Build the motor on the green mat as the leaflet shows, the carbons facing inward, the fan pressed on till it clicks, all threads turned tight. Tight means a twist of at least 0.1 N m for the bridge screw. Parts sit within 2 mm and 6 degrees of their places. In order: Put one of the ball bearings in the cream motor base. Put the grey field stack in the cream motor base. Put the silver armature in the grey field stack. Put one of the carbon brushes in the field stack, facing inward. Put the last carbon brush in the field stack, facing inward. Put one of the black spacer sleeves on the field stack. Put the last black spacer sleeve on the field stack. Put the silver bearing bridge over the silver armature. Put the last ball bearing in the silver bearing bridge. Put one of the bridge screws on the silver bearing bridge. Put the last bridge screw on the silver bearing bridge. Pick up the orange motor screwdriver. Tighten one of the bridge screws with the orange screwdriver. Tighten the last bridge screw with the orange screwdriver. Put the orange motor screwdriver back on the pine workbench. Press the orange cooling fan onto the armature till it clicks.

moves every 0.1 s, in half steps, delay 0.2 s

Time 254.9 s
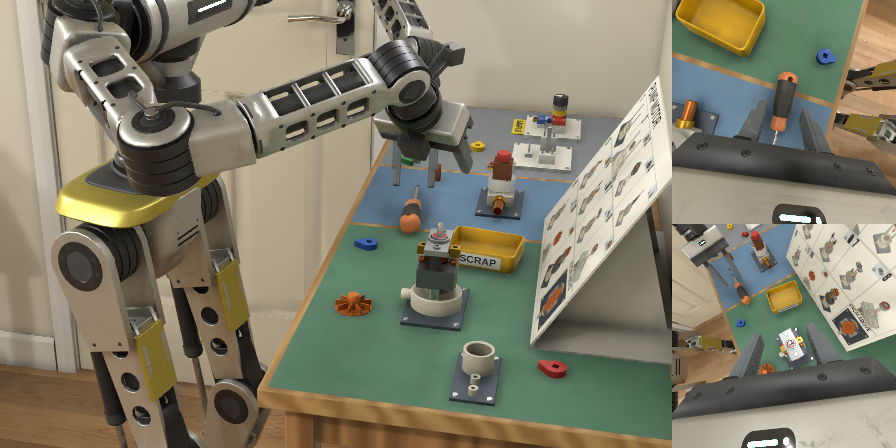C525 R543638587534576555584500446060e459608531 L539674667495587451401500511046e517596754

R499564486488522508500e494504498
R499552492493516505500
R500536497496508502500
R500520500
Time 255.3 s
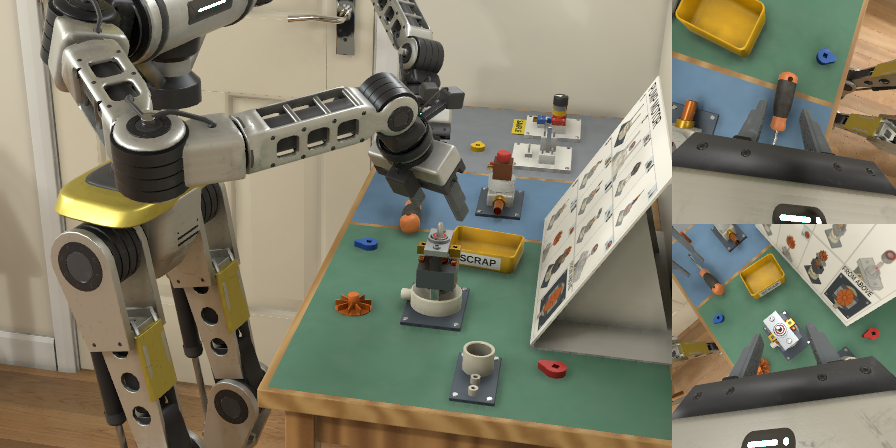C525 R543651585538582544576500435060e457609530 L539674667495587451401500511046e517596754

R500508500499502502500
R500504500
R500500500500500500500
hold
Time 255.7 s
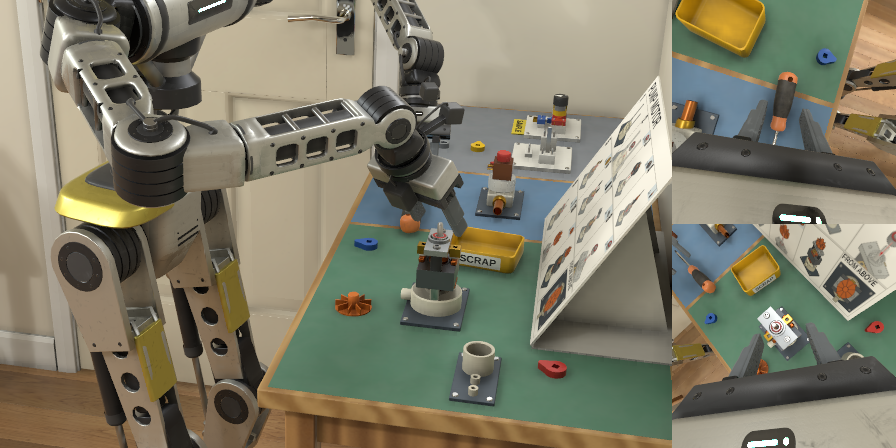C525 R543653585537582542575500434060e457610531 L539674667495587451401500511046e517596754

R500500500
R497500500
R485500503500504500500
R469502506500508500500
R444508512500514500500
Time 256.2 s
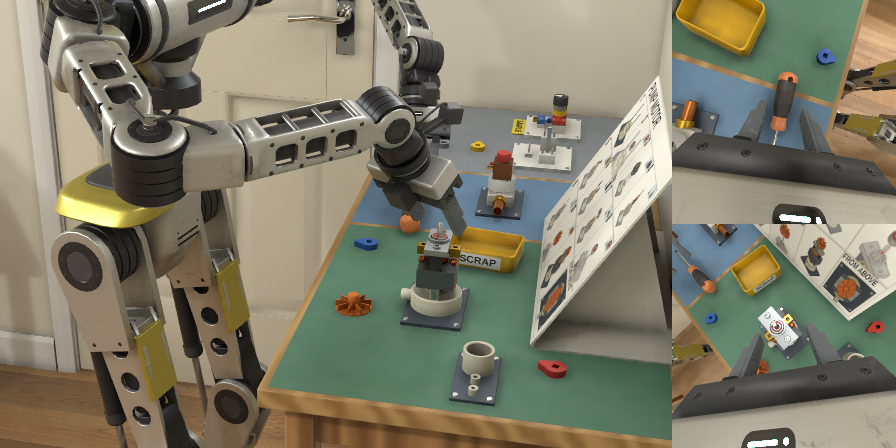C525 R541653585538582542573500432060e456610530 L539674667495587451401500511046e517596754

R422514514501520498500
R409528517501520498500
R414542518500520500500
R437556514502518501500
